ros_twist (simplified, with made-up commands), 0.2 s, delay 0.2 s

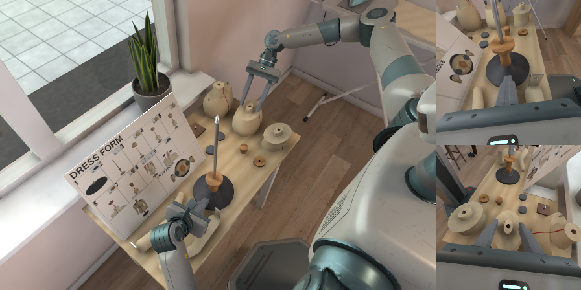R 563 -347 110, -11 66 -74, 99 17 0, 60. L 458 67 29, 13 -75 -65, -99 -17 0, 0. Base. Camera 194 383 948, 34 -48 -81, -79 -62 4

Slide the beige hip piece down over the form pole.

right_twist: {linear: {x: 0.000, y: 0.000, z: 0.000}, angular: {x: 0.00, y: 0.00, z: 0.00}}
right_gripper: {position: 0.060}
left_twist: {linear: {x: 0.000, y: 0.000, z: 0.000}, angular: {x: 0.00, y: 0.00, z: 0.00}}
left_gripper: {position: 0.000}
cmd_vel: {linear: {x: 0.000, y: 0.000}, angular: {z: 0.00}}
